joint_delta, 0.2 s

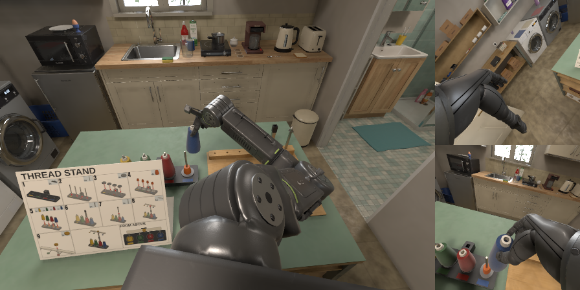R joints -44 35 67 114 42 -66 65, 255 -651 266, 49 6 -87, 11 -99 0, 20, tips 13 16 104, 14 60 106, 5 37 57, -8 34 51, -18 34 46. L joints -20 138 54 114 108 -70 61, 447 157 581, 0 0 -100, -100 0 0, 81, tips 13 10 103, 18 -89 104, 3 -90 105, -11 -90 102, -24 -88 86. Torso joints 931. Base. Head -80 42. Camera 67 -84 727, 13 -73 -67, -98 -17 0

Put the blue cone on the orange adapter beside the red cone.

R508502486499489503507485t501512497i500487496m500500498r500500499l501501498 B500500500
